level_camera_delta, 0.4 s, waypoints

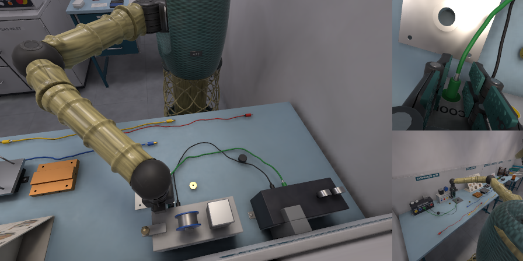R -88 623 140, -1 100 1, 98 0 19, 28. Base. Camera 692, 3 82 57, 100 -3 0

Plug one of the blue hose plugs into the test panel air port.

R496484514499500500499 B500500500
